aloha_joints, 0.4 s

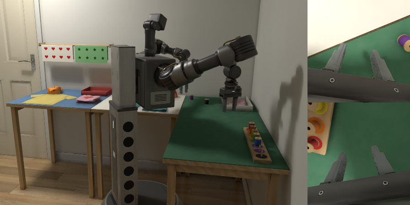R joints 130 49 -122 136 -72 18 82, 389 -324 907, 0 0 -100, -100 0 0, 51. L joints 118 51 -125 108 -73 13 74, 488 397 852, 0 -1 -100, 93 36 0, 50. Torso joints 603. Base. Camera -554 -1575 1332, 36 90 -25, 93 -37 1
[2.067, 0.894, -2.184, 1.882, -1.269, 0.227, 1.299, 0.45, 2.278, 0.862, -2.134, 2.366, -1.262, 0.310, 1.426, 0.46, 0.603, 0.000, 0.000, 0.000]

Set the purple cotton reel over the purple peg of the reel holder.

[2.058, 0.885, -2.188, 1.839, -1.267, 0.234, 1.266, 0.45, 2.277, 0.862, -2.134, 2.365, -1.262, 0.310, 1.425, 0.46, 0.603, 0.000, 0.000, 0.000]
